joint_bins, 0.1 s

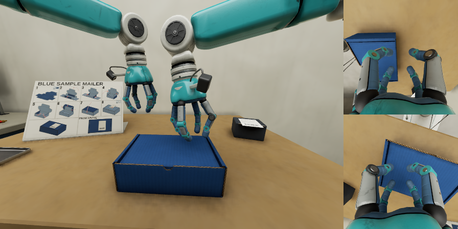R joints 100 27 -87 84 105 -90 17, 435 -52 131, -11 -17 -98, 52 83 -20, 43, tips 0 -29 124, 26 0 123, 0 27 123, -27 0 123. L joints 102 37 -88 74 105 -78 -82, 549 97 173, 7 -6 -100, 75 66 2, 49, tips 0 32 123, 30 0 123, 0 -31 123, -30 0 123. Torso joints 402. Base. Head 0 14. Camera 171 0 244, 97 0 -25, 0 -100 0

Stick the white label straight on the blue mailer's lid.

129 126 126 124 125 123 113 70 128 128 128 126 128 128 128 127 128 129 128 128 129 129 128 132 129 125 130 42 128 126 128 128 128 128 128 128 128 128 128 128 128 128 128 128 128 128
